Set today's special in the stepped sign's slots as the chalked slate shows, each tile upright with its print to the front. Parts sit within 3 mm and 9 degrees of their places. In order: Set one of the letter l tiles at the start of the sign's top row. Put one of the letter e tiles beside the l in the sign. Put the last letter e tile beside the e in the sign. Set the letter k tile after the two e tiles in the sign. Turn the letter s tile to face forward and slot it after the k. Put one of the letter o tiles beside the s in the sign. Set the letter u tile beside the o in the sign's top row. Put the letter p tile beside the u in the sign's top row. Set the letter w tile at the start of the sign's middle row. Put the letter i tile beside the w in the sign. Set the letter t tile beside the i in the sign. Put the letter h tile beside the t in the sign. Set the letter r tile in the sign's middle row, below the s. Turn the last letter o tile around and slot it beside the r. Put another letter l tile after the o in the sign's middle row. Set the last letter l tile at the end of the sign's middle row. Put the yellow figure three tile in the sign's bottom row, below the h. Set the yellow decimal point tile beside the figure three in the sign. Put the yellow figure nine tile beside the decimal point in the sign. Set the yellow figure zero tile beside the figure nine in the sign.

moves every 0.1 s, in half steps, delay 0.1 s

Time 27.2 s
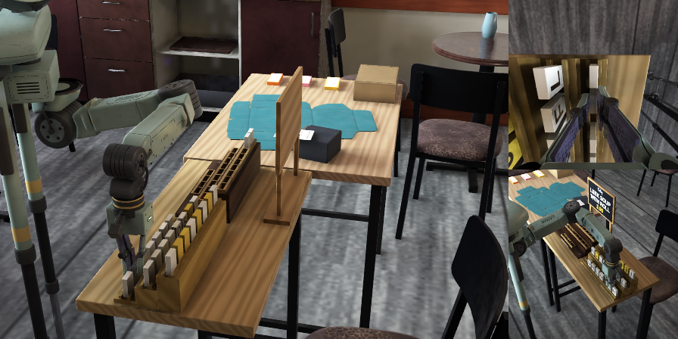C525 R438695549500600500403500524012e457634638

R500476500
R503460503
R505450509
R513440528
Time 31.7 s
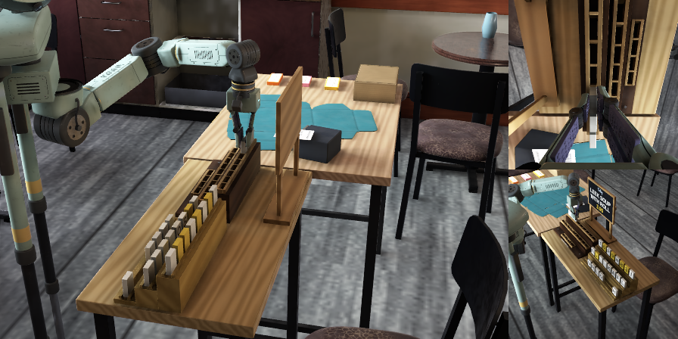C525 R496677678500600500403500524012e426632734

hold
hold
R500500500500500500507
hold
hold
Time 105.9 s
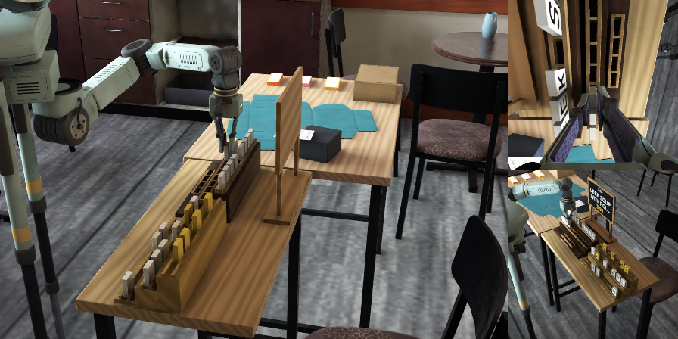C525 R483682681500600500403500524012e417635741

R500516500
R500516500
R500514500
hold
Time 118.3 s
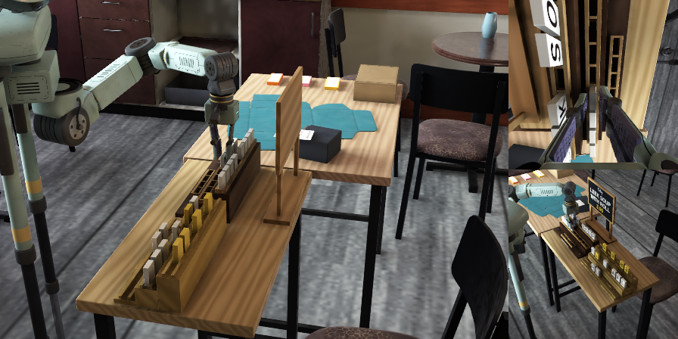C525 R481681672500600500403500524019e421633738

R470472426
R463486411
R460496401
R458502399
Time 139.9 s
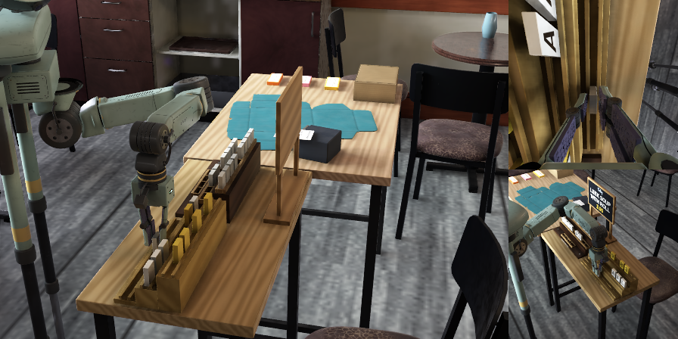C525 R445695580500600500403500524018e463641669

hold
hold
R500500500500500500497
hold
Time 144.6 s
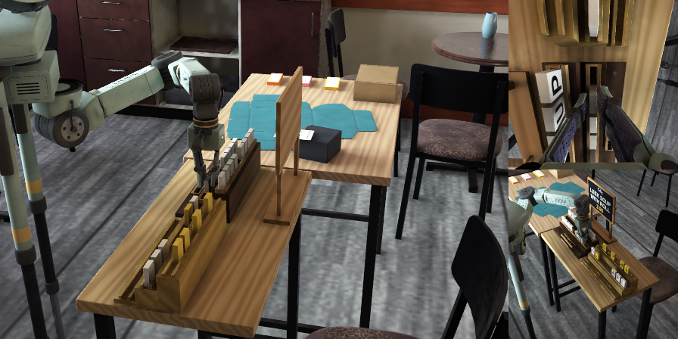C525 R472685636500600500403500524019e442638720

R493460469
R485464445
R481472420
R475482401
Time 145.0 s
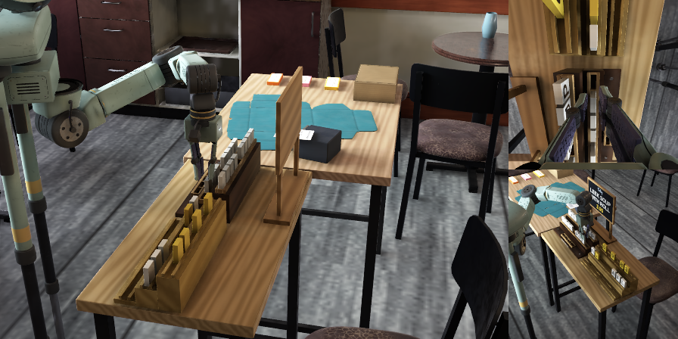C525 R471677629500600500403500524019e445633714

R473488395
R473492395
R473492392
R473494392
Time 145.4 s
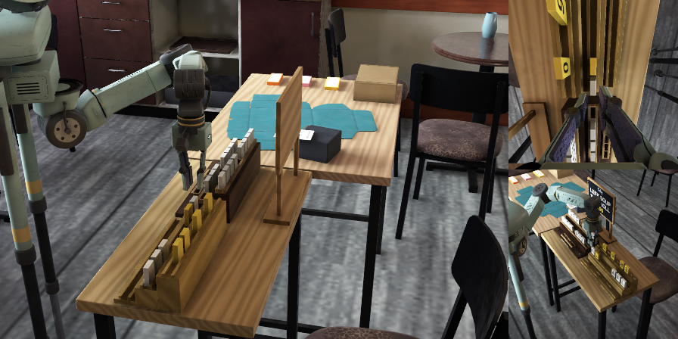C525 R465674607500600500403500524019e453627695

R473494392
R473494392
R472492394
R473492395
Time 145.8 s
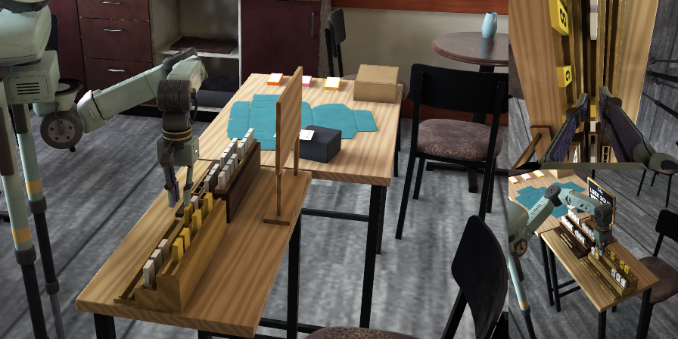C525 R459673583500600501403500524019e457624672

R473494392
R475494394
R473496392
R476502398
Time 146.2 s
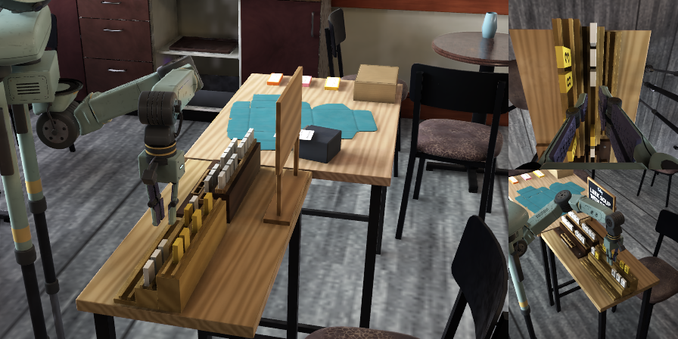C525 R453671560500600501403500524019e455623649

R479508408
R483516426
R487526446
R496530473
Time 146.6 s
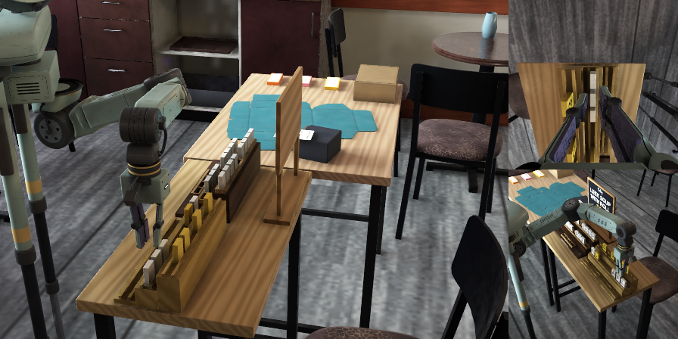C525 R448673540500600501403500524019e450625629

R500530490
R502520499
R501512502
R501506502
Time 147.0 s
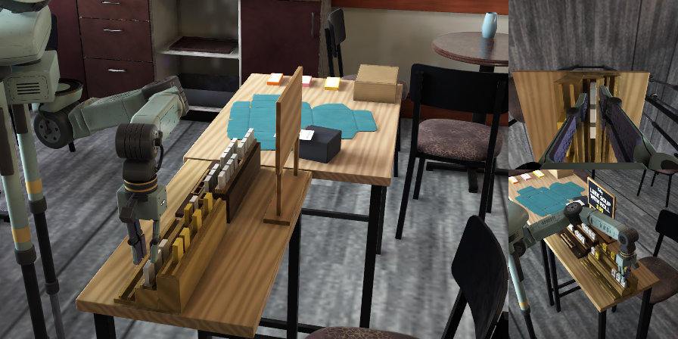C525 R447678536500600500403500524019e449628626

hold
hold
hold
R500508500
R500518500
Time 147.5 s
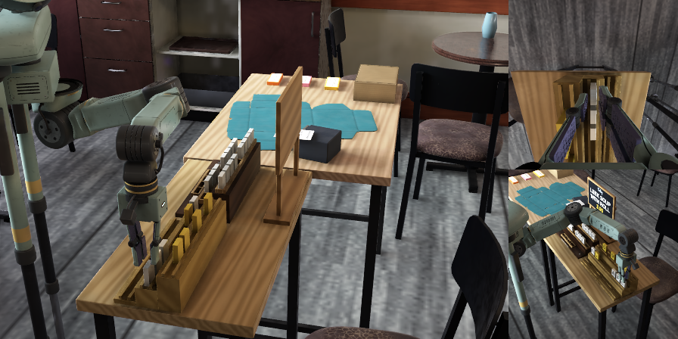C525 R448679536500600500403500524019e450628626

R500526500
R500526500
R500520500
R500512500
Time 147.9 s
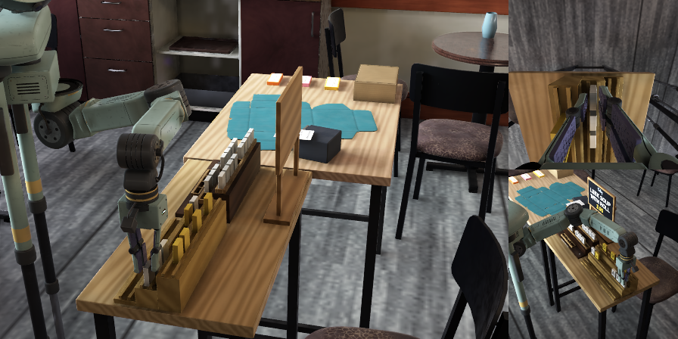C525 R447684536500600500403500524019e451630626

R500506500
hold
hold
R500500500500500500491
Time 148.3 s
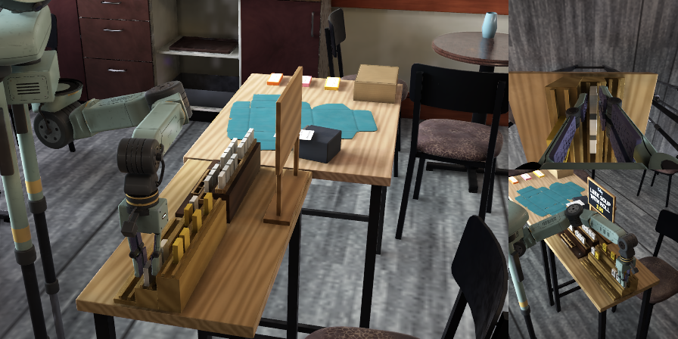C525 R448686536500600500403500524019e451631626

hold
hold
hold
hold
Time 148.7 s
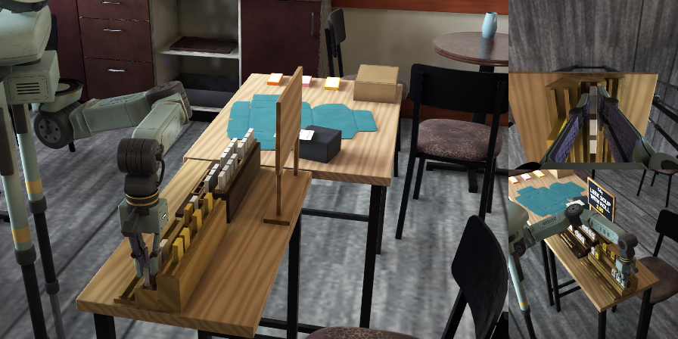C525 R448686536500600500403500524012e451631626

hold
R500488500500500500497
R500474500
R500458500
R501444504
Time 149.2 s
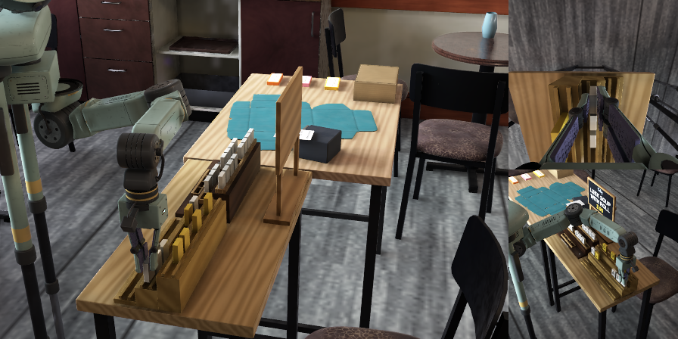C525 R448682536500600500403500524012e451630626

R505432519
R510430541
R517448571
R524470595
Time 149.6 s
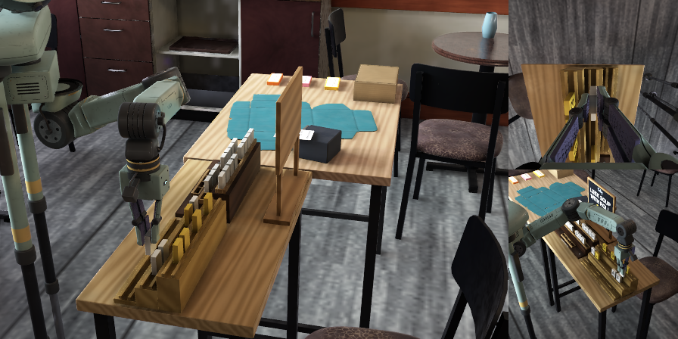C525 R449668542500600500403501524012e450623630

R528490606
R528502609501500502500
R527508608
R528512609
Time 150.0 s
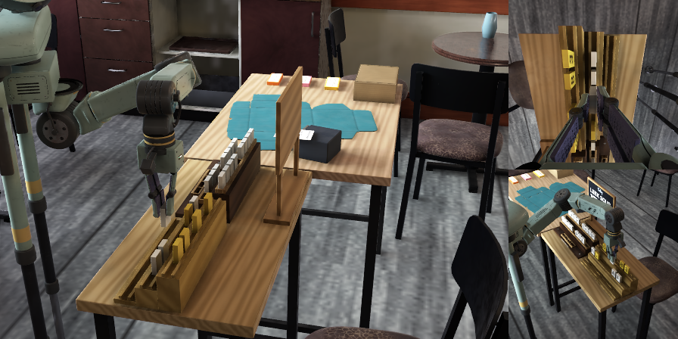C525 R455666565501600499403501524012e455620652

R528512609
R528512609
R528512609
R525510606
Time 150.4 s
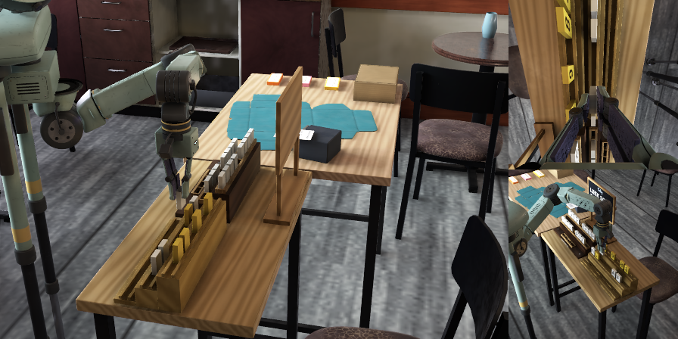C525 R461668589500600499403501524012e456622676

R527512608
R528514609e478528596
R526518600
R524522592
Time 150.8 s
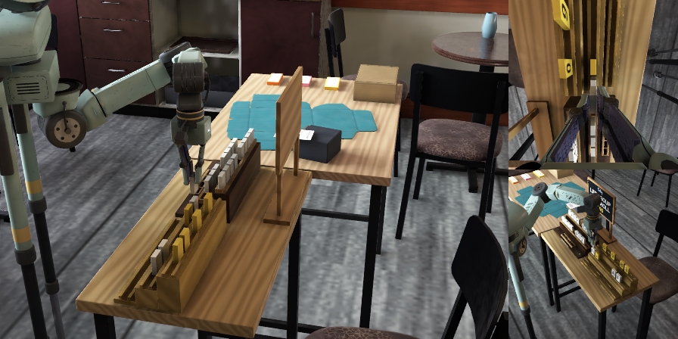C525 R466671612500600499403500524012e452626698

R520528574
R514532551
R506534526
R503530510
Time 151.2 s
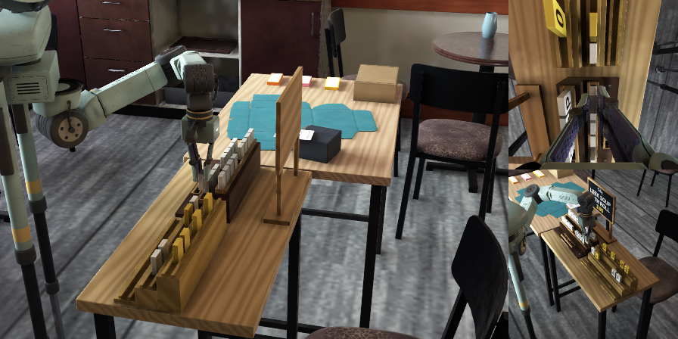C525 R470677626500600500403500524012e447632712

R500520500
R499512498
R500506500
hold
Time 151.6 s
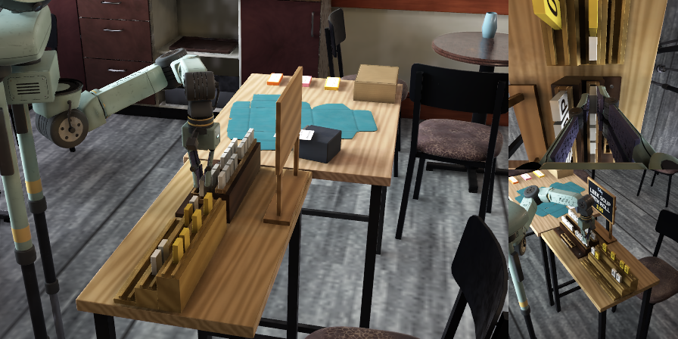C525 R470681627500600500403500524012e447635713

hold
hold
R500504500
R500508500
R500514500
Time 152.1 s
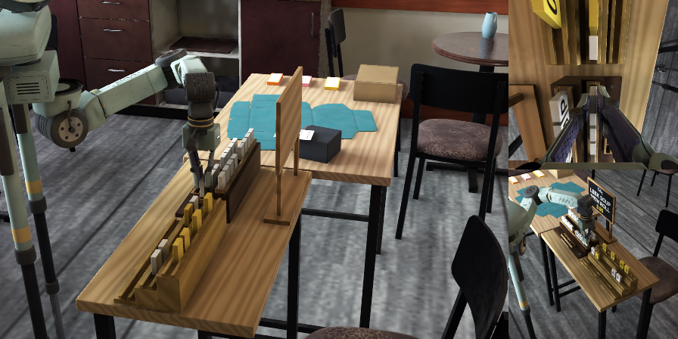C525 R470682627500600500403500524012e447635713

R500516500
R500516500
R500512500
R500508500
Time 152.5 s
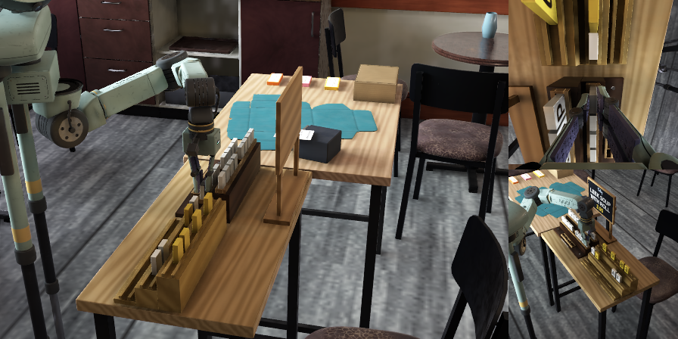C525 R470685627500600500403500524012e447636713

hold
hold
R500500500500500500507
hold
